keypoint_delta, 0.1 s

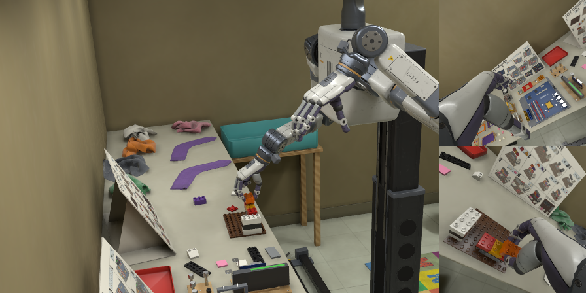R 47 859 1836, 0 100 0, -99 0 -13, 25, tips 14 27 124, 24 67 125, 6 67 125, -10 43 56, -22 42 51. L 203 411 1206, 0 100 0, 99 0 17, 96, tips 15 12 123, 21 -106 124, 4 -106 125, -13 -107 122, -28 -104 102. Base. Camera 948, -2 34 94, 100 7 0

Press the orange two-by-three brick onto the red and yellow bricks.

R500506499486500497515500501t503531488i498485495m499484494r500499500l500500500 L500500500 B500500500
